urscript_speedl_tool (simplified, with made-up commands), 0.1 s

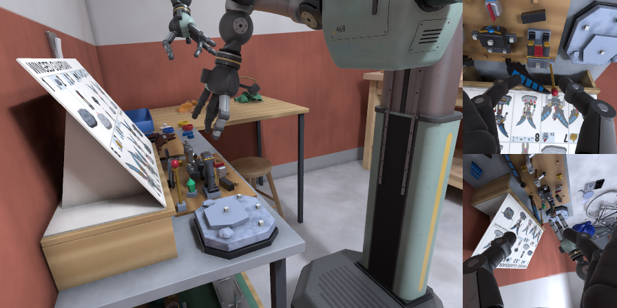R -157 -1 985, 3 81 -59, 100 -1 3, 65, tips 0 -43 145, 23 101 131, 0 40 147, -23 101 131. L -60 173 655, -32 94 -13, 34 -2 -94, 51, tips 0 35 145, 23 -102 129, 0 -33 146, -23 -102 129. Base. Camera 345, -3 34 94, 100 8 0

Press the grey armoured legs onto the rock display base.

right: speedl(in_tool([0.000, 0.000, 0.000, 0.00, 0.00, 0.00]), a=5)
right: rq_move(124)
right: set_thumb([0.000, 0.000, 0.000])
right: set_index([0.000, 0.000, 0.000])
right: set_middle([0.000, 0.000, 0.000])
right: set_ring([0.000, 0.000, 0.000])
left: speedl(in_tool([0.005, -0.010, 0.076, 0.03, -0.03, -0.01]), a=5)
left: rq_move(151)
left: set_thumb([0.000, 0.000, 0.000])
left: set_index([0.000, 0.000, 0.000])
left: set_middle([0.000, 0.000, 0.000])
left: set_ring([0.000, 0.000, 0.000])
set_base([0.000, 0.000, 0.00])
